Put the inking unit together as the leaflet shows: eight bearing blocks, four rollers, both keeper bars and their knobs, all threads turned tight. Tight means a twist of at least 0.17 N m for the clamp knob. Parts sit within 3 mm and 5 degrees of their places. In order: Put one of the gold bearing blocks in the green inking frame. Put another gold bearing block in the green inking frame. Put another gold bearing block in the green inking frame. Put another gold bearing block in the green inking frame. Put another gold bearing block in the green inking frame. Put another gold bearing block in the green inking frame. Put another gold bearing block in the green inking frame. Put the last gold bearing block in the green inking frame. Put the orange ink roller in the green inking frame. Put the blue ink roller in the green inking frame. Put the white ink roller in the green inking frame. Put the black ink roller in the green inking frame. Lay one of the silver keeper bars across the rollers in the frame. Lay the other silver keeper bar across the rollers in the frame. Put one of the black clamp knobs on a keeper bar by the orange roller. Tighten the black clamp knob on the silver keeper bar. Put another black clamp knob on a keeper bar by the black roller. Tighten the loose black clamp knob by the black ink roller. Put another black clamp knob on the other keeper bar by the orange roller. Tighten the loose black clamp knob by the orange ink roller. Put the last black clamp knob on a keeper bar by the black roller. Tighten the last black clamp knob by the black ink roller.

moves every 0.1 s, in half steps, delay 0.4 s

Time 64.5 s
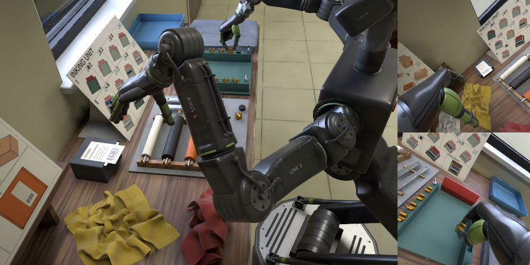C543 R523681579509598482402513518005t515533624i515562625m507545562r490542556l478542551e615645573 L464628399500600500596500472096t515512623i521394624m504394625r487393622l472396602e514633347

hold
hold
hold
R500504500502498501500
R500510500503498502500
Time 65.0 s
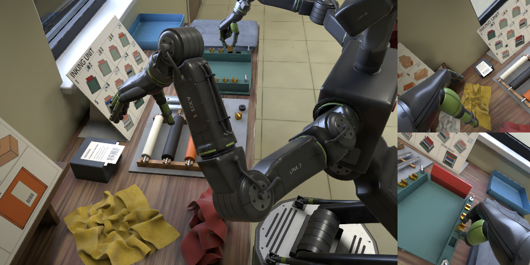C543 R523687589512597479402515513005t515533624i515562625m507545562r490542556l478542551e612648573 L464628399500600500596500472096t515512623i521394624m504394625r487393622l472396602e514633347

R498508503
R498502508503500502500
R499502502510500506500
R504504493521500512500
R509506489528500516500
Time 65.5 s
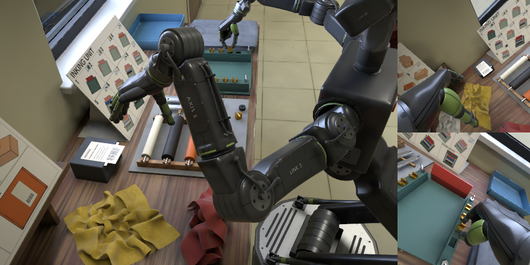C543 R523689589511597481402514513005t515533624i515562625m507545562r490542556l478542551e612648573 L464628399500600500596500472096t515512623i521394624m504394625r487393622l472396602e514633347

R511508485528500519500
R509508489518500513500
R505506496e515494502
Re500494500
hold
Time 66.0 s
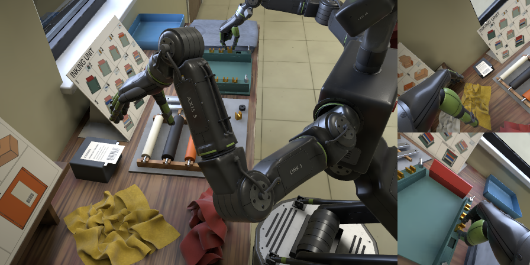C543 R523690589503600497401503514006t516532624i515562625m507545562r490542556l478542551e621649574 L464628399500600500596500472096t515512623i521394624m504394625r487393622l472396602e514633347

R501500498
hold
Rt501512496i502488496r500501499
Rt500504499i500496499r500501500
R503498499501500498500t500499500i500501500r500499500
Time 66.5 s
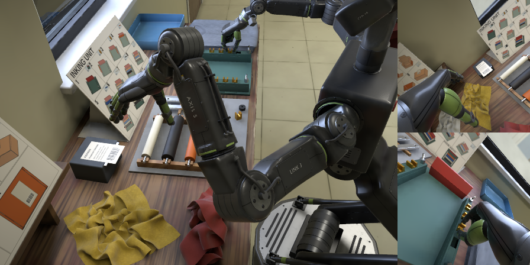C543 R524692589499600502401499514006t516532624i515562625m507545562r490542556l478542551e623649574 L464628399500600500596500472096t515512623i521394624m504394625r487393622l472396602e514633347

R503496499t500497500i500503500r500499500
R503494499500500500500t500495500i500505500
R504490500499500502500t500489500i500510500m500499505r500499504l501498502
R505484499t500491500i500508500m500499506l500499503
R504468486500496500500t500495500i500504500m500501507r500499508l501498506
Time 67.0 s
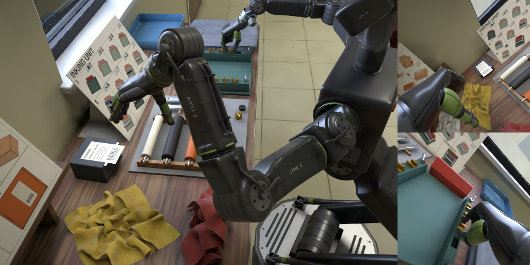C543 R524692588500600502401499514008t515531624i515564625m507545562r490542556l478542551e622649574 L464628399500600500596500472096t515512623i521394624m504394625r487393622l472396602e514633347

R502454469500492500500t500499500i500501500m500500506l500499503
R503458439500488500500m500500505l501498503
R504472412500488500500m500499504r500500502l500499503
R504484398500488500500
R503494395498488499500r500500501l500500502e496492500
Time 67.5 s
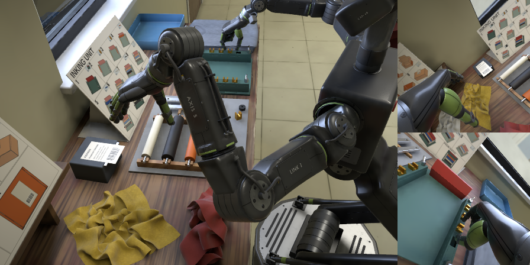C543 R524687587499600502401499512022t515521624i515572625m507545569r491540562l478540555e623647574 L464628399500600500596500472096t515512623i521394624m504394625r487393622l472396602e514633347

R503498395498486499500e491492499
R501498394498486499500e482494499
R503500395498488499500e476494498
R503498395498488499500
R503498395498486499500
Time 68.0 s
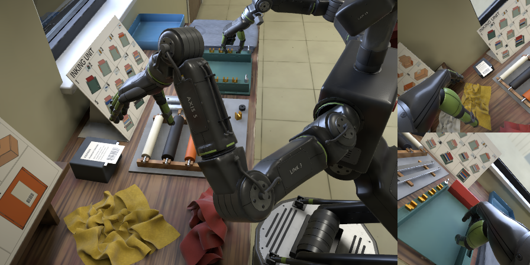C543 R524682565499600502400499502022t515521624i515573625m507544574r490540565l478539559e623646574 L464628399500600500596500472096t515512623i521394624m504394625r487393622l472396602e515633347

R503498395499486502500
R505498396500488500500
R505498396498488499500
R502498397498488499500e438488483
R502502397498488499500e434486478
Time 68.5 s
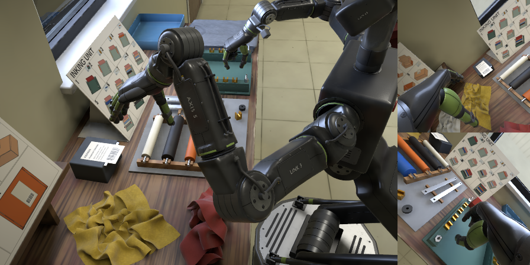C543 R524682534500600501401500488022t515521624i515573625m507544574r490540566l479539559e614644573 L464628399500600500596500472096t515512623i521394624m504394625r487393622l472396602e514633347

R504508398500486500500
R504518401500486500500
R504534421497488501500
R503548446497488501500
R503542474498488499500
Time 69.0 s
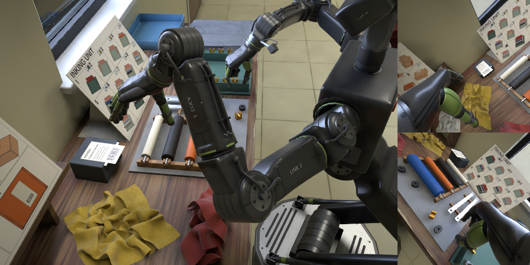C543 R524683505500600501403500477022t515521624i515573625m507544574r490540566l479539559e596641568 L464628399500600500596500472096t515512623i521394624m504394625r487393622l472396602e514633347

R502528492500488500500
R503514499499492502500
hold
hold
hold
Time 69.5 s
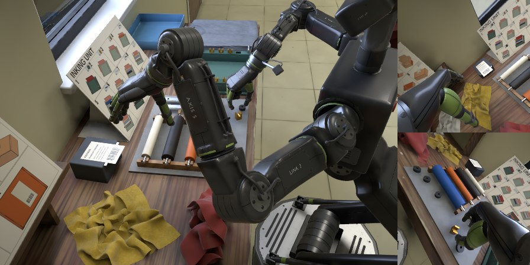C543 R525693490501600500406501466021t515521624i515573625m507544574r490540566l479539559e588647564 L464628399500600500596500472096t515512623i521394624m504394625r487393622l472396602e514633347

R502510501t500505500i500495500
R502520501
R502524501t500505500
R502520501500502500500t500504500i500495500
R502514501t500504500i500495500
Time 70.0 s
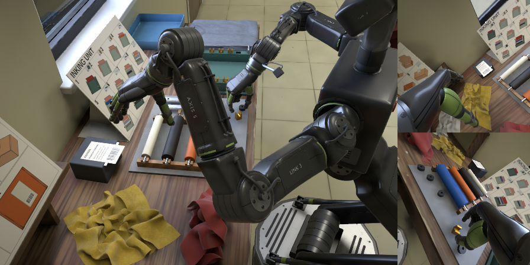C543 R525695489500600500407500464020t515522624i515572625m507544574r490540566l479539559e588648564 L464628399500600500596500472096t515512623i521394624m504394625r487393622l472396602e514633347

R502508501t500504500i500495500
Rt500504500i500495500
Rt499504500i500495500
Rt499500500i500498500
Rt500506498i501493498r500500499
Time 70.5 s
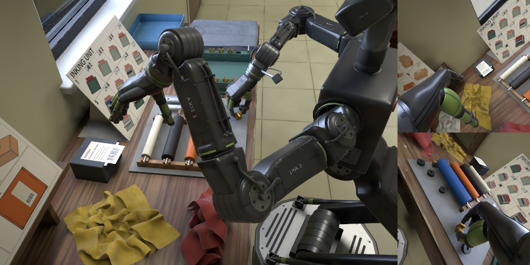C543 R525700490500600500406500465009t515529624i515564625m507544574r490540566l479539559e588652564 L464628399500600500596500472096t515512623i521394624m504394625r487393622l472396602e514633347

R503494502t501513496i502487495m500500497r500500497l501501498
R503476502499502497500t502518494i503484494e497476501
R501452505499506497500m500500497r500500497l501501497
R503428523498510496500t502518494i503484494m500500497r500500497
R504416544496512495500m500500497l500500498
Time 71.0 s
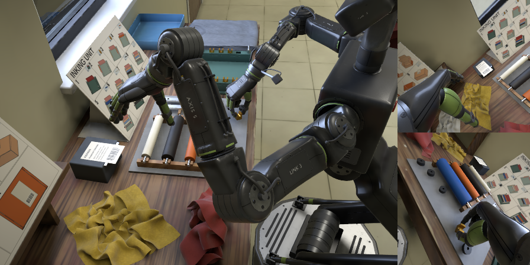C543 R525700490500600500406500465007t515530624i515562626m507544574r490540565l479539559e588652564 L464628399500600500596500472096t515512623i521394624m504394625r487393622l472396602e514633347

R506430573496514495500m500500497r499500497l500500498
R509456593497512494500
R511478605497512494500m500500497r500500497l500501498
R509492609496512495500
R508498611496514495500m500500497r500501498l500501498e570504519
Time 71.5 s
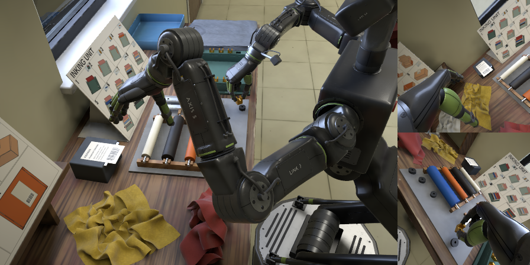C543 R525684496503600497404502472005t515532624i516561625m507544569r491540561l479540555e591643566 L464628399500600500596500472096t515512623i521394624m504394625r487393622l472396602e514633347

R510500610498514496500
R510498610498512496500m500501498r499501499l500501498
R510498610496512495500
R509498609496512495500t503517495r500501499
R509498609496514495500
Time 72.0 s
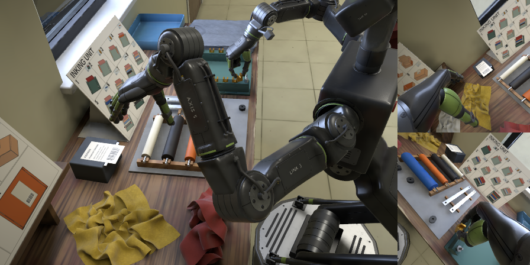C543 R527681528508599493401507485005t515532624i516561625m507544565r490541557l478541552e613643573 L464628399500600500596500472096t515512623i521394624m504394625r487393622l472396602e514633348

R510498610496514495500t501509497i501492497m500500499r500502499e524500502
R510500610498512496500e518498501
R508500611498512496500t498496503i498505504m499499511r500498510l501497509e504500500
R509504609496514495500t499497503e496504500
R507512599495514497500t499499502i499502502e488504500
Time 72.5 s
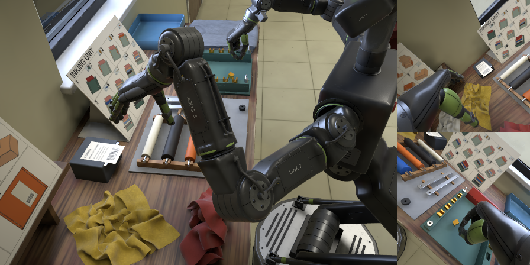C543 R530680557511599487401511496000t517541622i518552622m507545563r490542556l478542551e622645574 L464628399500600500596500472096t515512623i521394624m504394625r487393622l472396602e514633347

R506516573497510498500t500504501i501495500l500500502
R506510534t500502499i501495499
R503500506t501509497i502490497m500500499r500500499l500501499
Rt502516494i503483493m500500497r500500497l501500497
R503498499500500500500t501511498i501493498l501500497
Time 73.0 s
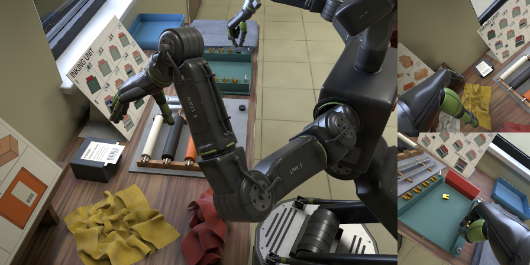C543 R532683584512597481401514507000t515539625i516555626m506544574r490540566l479539560e621646574 L464628399500600500596500472096t515512623i521394624m504394625r487393622l472396602e514633347

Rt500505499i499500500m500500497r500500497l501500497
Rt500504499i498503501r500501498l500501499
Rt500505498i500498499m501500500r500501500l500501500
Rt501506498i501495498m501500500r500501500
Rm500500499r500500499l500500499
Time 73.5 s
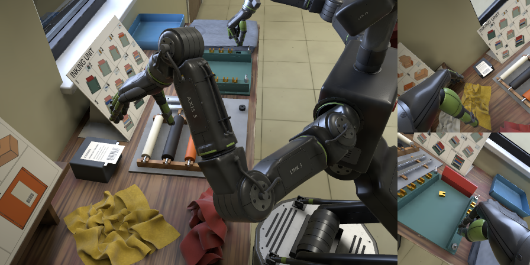C543 R532683585513597481401514507000t515540625i518549625m506544571r490540563l479539557e621646574 L464628399500600500596500472096t515512623i521394624m504394625r487393622l472396602e515633347

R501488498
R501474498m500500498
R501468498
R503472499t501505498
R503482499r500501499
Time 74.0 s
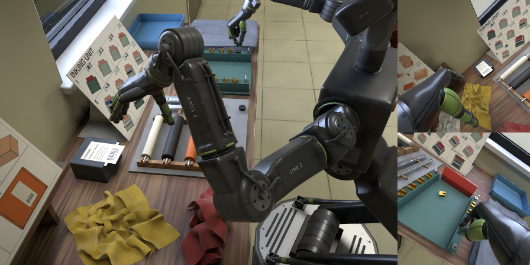C543 R532683585513597481401514507000t514541624i517552626m506544570r490541562l479540556e621646574 L464628399500600500596500472096t515512623i521394624m504394625r487393622l472396602e514633347

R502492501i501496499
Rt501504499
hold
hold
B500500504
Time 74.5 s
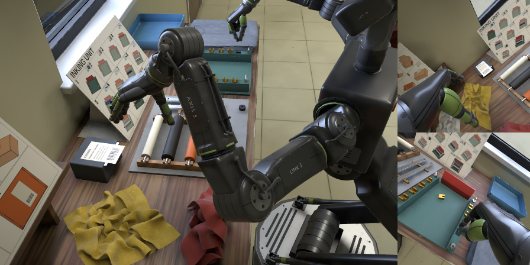C543 R532677585512597481401514507000t514542624i517552626m507544568r490541561l479540555e620644574 L464628399500600500596500472096t515512623i521394624m504394625r487393622l472396602e514633347

B500501515
B500501531
Rt500504498 B500501547
B500502559
B499502566
B499502569
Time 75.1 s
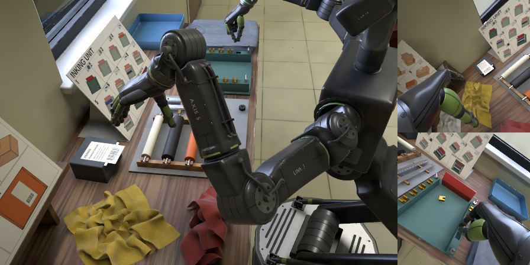C543 R526678581513597482401514503000t514541624i517552626m507544568r490542561l479540555e614644574 L466628393500600499597500476096t515512623i521394624m504394625r487393622l472396602e519633343

Ri501497499 B500502567
B500502561
B500502551
B500502538
Rt501503499 B500501522
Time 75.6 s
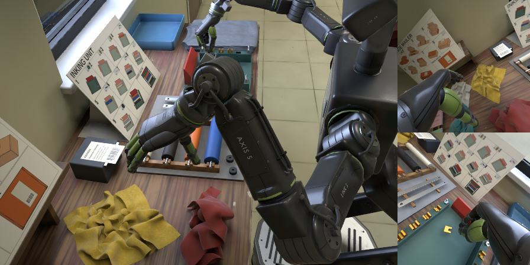C543 R495677556517597485403514479000t514541624i518552626m507544568r490542561l479540555e582644571 L482628359500600500600500500096t515512623i521394624m504394625r487393622l472396602e545633324

hold
hold
hold
hold
hold
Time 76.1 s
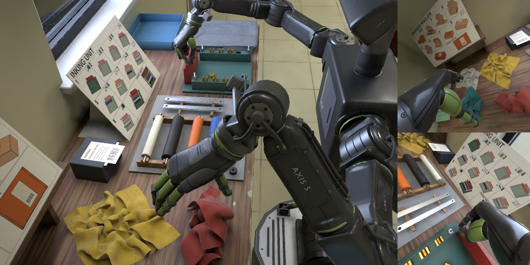C543 R482677541519597488407514468000t515541624i518552626m507544568r490542561l479540555e567644566 L492628344500600500599500512096t515512623i521394624m504394625r487393622l472396602e560633316

R513494514493500500500
R526492531484500500500t500498500i500502500m500500501r500499501l500500501
R541494554479500500500t500487501i499513502m500500504r500500502l500500502
R553500568479500500500t500479500i498522501m500500505r499501503
R560514572479500500500t500480500i497520500m500500505r499501503l500500502
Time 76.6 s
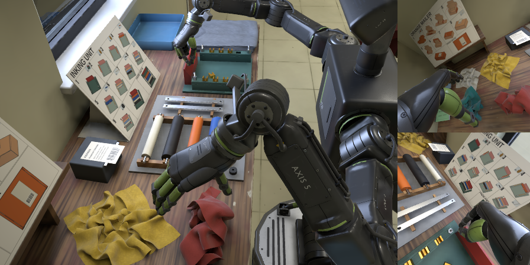C543 R483677542519597486406514467000t515541624i518552626m507544568r490542561l479540555e568645567 L492628344500600500599500512096t515512623i521394624m504394625r487393622l472396602e559633316

R559532562479500500500t500488500i498511499r500500502l500500502
R549554540479500500500t500496500i499503499
R538570518479500500500r500499501
R524566502480500498500t500501500l501500501
R512552495480500498500r500499501
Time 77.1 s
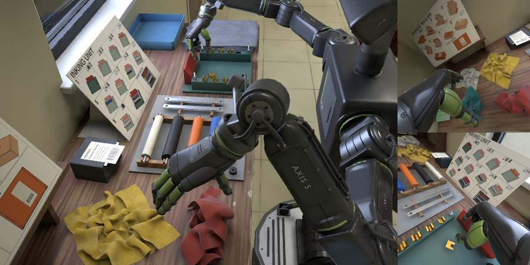C543 R494679557519593470406508466021t515521624i516573627m507544574r490542564l478540558e578648571 L492628344500600500599500512096t515512623i521394624m504394625r487393622l472396602e559633316

R506532494479500500500r500499501
R504518498482500499500t500501500i499499499l500499500
R503506499489500498500
R501500498496500500500
hold
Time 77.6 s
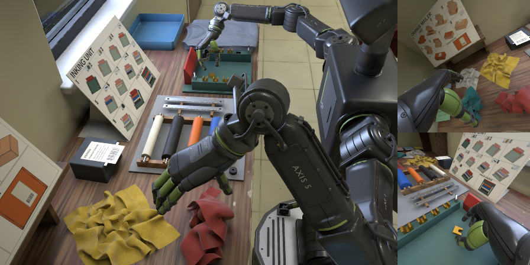C543 R502695559520586453406502465023t515520624i516574626m507544574r490541565l479540559e586654574 L492628344500600500599500512096t515512623i521394624m504394625r487393622l472396602e559633316

hold
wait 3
R499498497e497492501
hold
hold
hold
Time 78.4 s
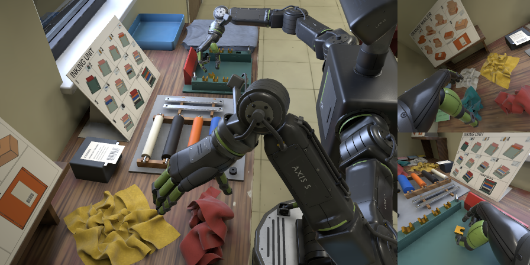C543 R502696559520582447406500465022t515521624i515573625m507544574r490540566l479539559e585656573 L492628344500600500599500512096t515512623i521394624m504394625r487393622l472396602e559633316

R505510496t500504500i500496500
R508522491500502500500
R505524491t500504500i500496500
R503520495t500504500i500496500
R501514498t500504500i500496500
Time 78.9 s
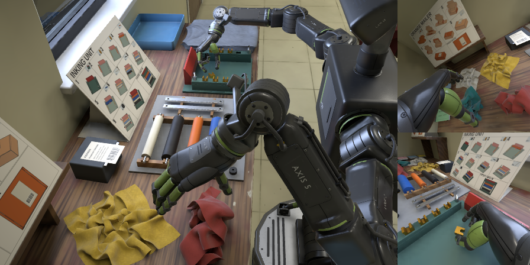C543 R502696558520582447406500465022t515521624i515572625m507544574r490540566l479539559e585656573 L492628344500600500599500512096t515512623i521394624m504394625r487393622l472396602e559633316

R503510499i500496500
Rt500504500i500496500
Rt500504500i500496500
Rt500504500i501496500
Rt500504500i501495500
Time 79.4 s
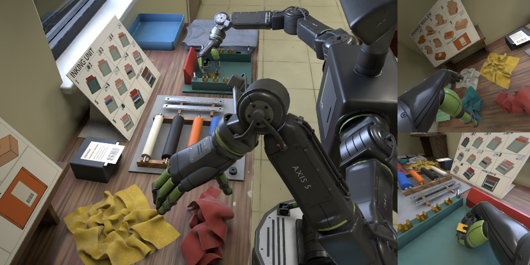C543 R502702557520582446406500466013t515527624i515566625m507544574r490540566l479539559e586657574 L492628344500600500599500512096t515512623i521394624m504394625r487393622l472396602e559633316

R500494500t500503499i500497499
R501476498507502504500t501509497i501491497m500500497r500500498l500501498
R499452495515504506500t501515495i502485495r500500497l501500497
R494426483525506510500t502516495i503484495m500500497l501501497
R483412465532506512500t502516495i503484494m500500497r500500497l501501497
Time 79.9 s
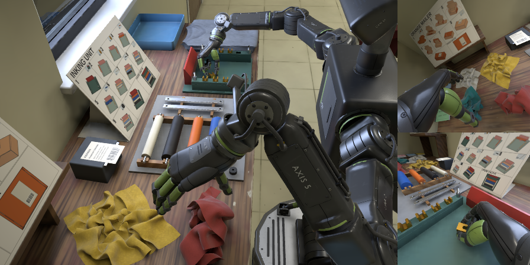C543 R503702557520582446406500466008t515530625i516563626m507544574r490540566l479539559e586657574 L492628344500600500599500512096t515512623i521394624m504394625r487393622l472396602e559633316

R471422442535506511500m500500497r500500497
R464444422535506511500m500500497l500500498
R466468407533508510500t502517495i502485495m500500497r500500497l500500498
R476484398533508510500e463484492
R490494393535508511500m500500497r500501497l500501498e459482488
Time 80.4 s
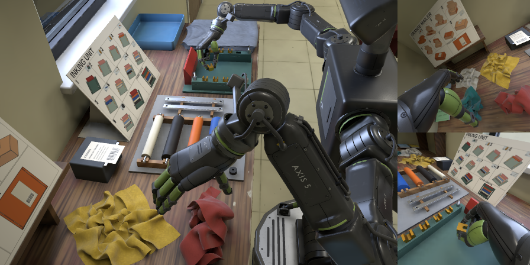C543 R500687552511592464405500470006t515531624i516561625m507544570r490540562l479540556e590651575 L492627344500600500599500512096t515512623i521394624m504394625r487393622l472396602e559633316

R507498393536508509500e451484485
R523500396534508508500t502516495m500500497r500501498l500501498e445486480
R536498398534506508500e435482472
R549500404535506507500e426480464
R559500410535508507500m500501498r500501499l500501499e418474455
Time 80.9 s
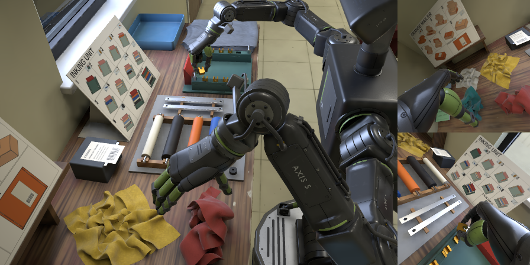C543 R493681527501600495403500476005t515532624i516562625m507544566r490540558l479541553e579647572 L492628344500600500599500512096t515512623i521394624m504394625r487393622l472396602e559633316

R567502416535508507500
R573512422534508506500
R576524428535508504500r499502499e399454402
R574538436536508502500e402434378
R563556451537508503500e409440357
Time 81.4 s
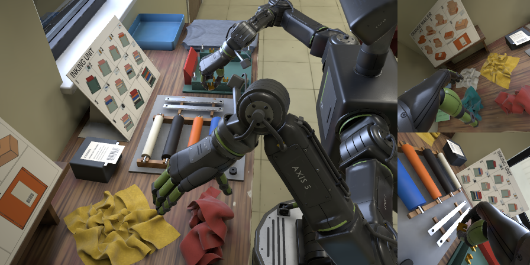C543 R504682502495596528402500482006t515532624i516562625m507545563r490541556l478542551e559641561 L492628344500600500599500512096t515512623i521394624m504394625r487393622l472396602e559633316

R549570464537508503500e422462347
R531568479536508502500e442486358
R515554490536508502500e459504375
R505536496536508502500e474500390
R502522497534508501500e486492400
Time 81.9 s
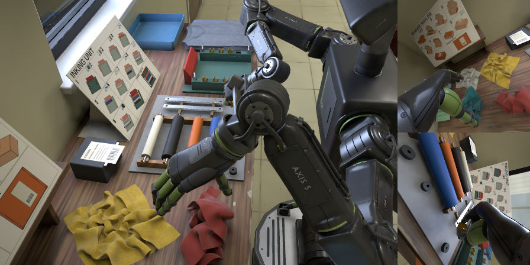C543 R522692486493581559401500489006t515532624i516562625m507545562r490543555l478542550e535629528 L492628344500600500599500512096t515512623i521394624m504394625r487393622l472396602e559633316

R501510498521504500500e496492440
R503506499e499500478
Re499502497
hold
R502500501
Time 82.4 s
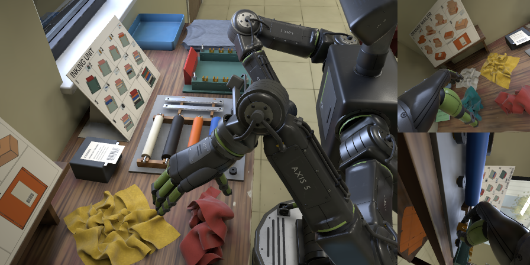C543 R525702484497559580400500496006t516532624i516562625m507545562r490543555l478542550e528628504 L492628344500600500599500512096t515512623i521394624m504394625r487393622l472396602e559633317

hold
hold
hold
R502498504
hold
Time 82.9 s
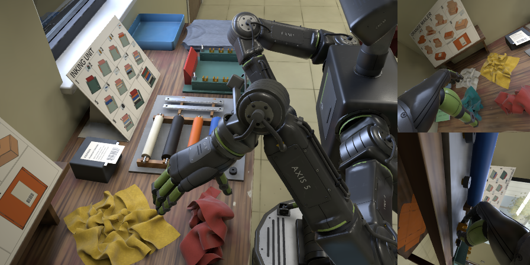C543 R525703484497557582400500496006t516532624i516562625m507545562r490543555l478542550e528628501 L492628344500600500599500512096t515512623i521394624m504394625r487393622l472396602e559633317

hold
R501498503
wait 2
R502498501500502500500t501508498i501492498
Rt500501500i500499500
Rt500498500i500502500
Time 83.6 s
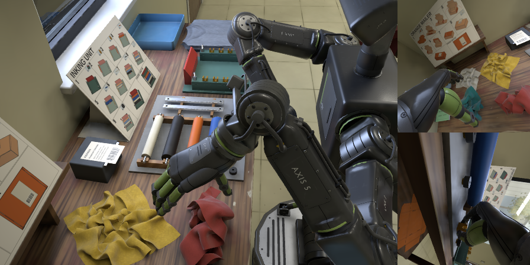C543 R525703484497557582400500496006t516532624i516562625m507545562r490543555l478542550e528628502 L492628344500600500599500512096t515512623i521394624m504394625r487393622l472396602e559633317

Rt500496500i500504500
R503498499t500490500i500509500m500500502r500499502l500499501
R502496497i500509500m500497504r501496503l501497503
R502492492i500506500m499499508r500499505l500498504
R502484485t500498500m499498508r500499504l501498506e503486483
R502468480m500500506r500500507e508472479
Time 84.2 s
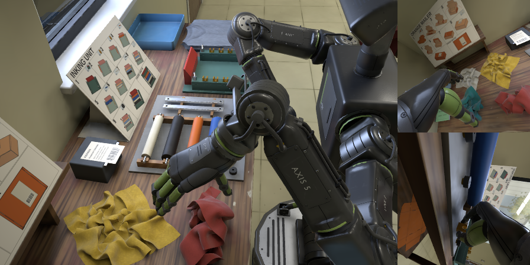C543 R525703484498557582400500497011t516529624i516565626m507545562r490543555l478542550e528628502 L492628344500600500599500512096t515512623i521394624m504394625r487393622l472396602e559633317

R502452476m500500504l501500504e513458482
R503436471e519448483
R504422470m500501502r500500502l500500502e524438486
R503416483e530434501
R502422501e533438515
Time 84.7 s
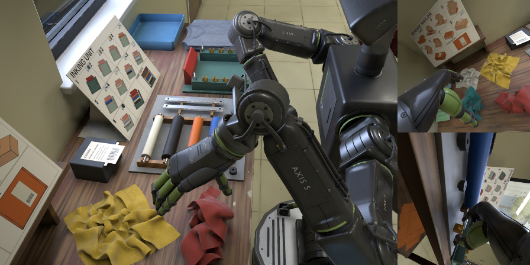C543 R525698480498557582400500497021t515521624i516572626m506543572r490540563l478539557e530623498 L492628344500600500599500512096t515512623i521394624m504394625r487393622l472396602e559633316

R500454528e535442523
R499486546e534450522
R500500537e521470512
R501500514
hold
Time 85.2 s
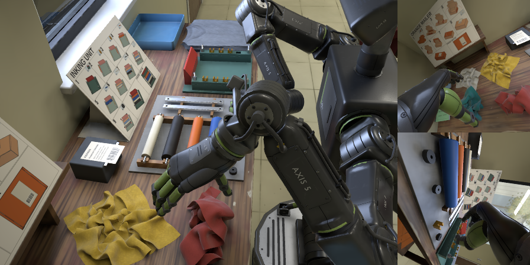C543 R526678476497558582400500497022t515521624i516572626m506544574r490540566l478539559e538606500 L492628344500600500599500512096t515512623i521394624m504394625r487393622l472396602e559633317

hold
B500500499
B499501491
B498502477
B496503461
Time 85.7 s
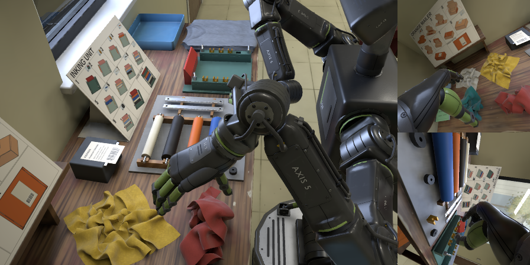C543 R525678482498557582400500497022t515521624i516572626m506544574r490540566l478539559e540602502 L492628344500600500599500512096t515512623i521394624m504394625r487393622l472396602e559633316

B495504447
B494505437
B493505431
B493505430
B494506434
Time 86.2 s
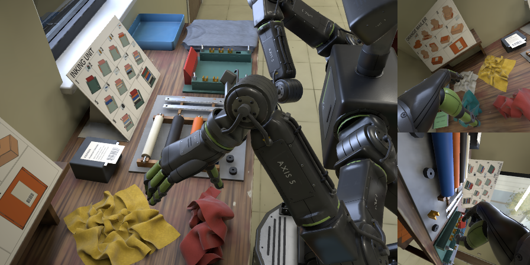C543 R529678486503557582400500503022t515521624i516572626m506544574r490540566l478539559e545602505 L487628351500600500600500506096t515512623i521394624m504394625r487393622l472396602e552633319

B495505442
B496504453
B497502467
B498501483
hold
